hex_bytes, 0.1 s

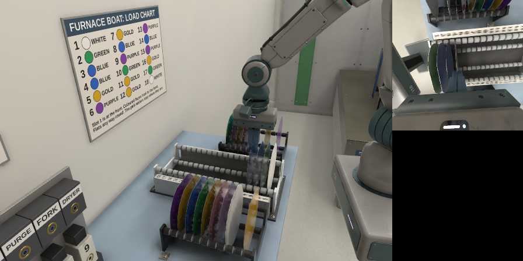R 144 417 720, 0 100 0, -92 0 38, 0. Base. Camera 572, -2 44 90, 100 5 0

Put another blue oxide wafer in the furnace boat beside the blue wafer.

800801809800800800FFF800800800
